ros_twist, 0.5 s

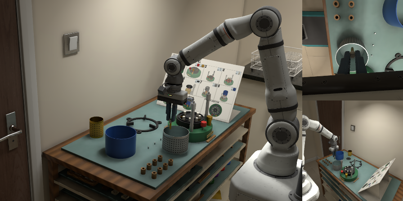R 481 93 176, 0 0 -100, 99 10 0, 11. Base. Camera -226 1359 815, 50 -79 -36, -83 -55 5

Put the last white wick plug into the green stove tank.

twist: {linear: {x: 0.067, y: -0.234, z: -0.001}, angular: {x: 0.01, y: 0.00, z: 0.93}}
gripper: {position: 0.008}
cmd_vel: {linear: {x: 0.000, y: 0.000}, angular: {z: 0.000}}
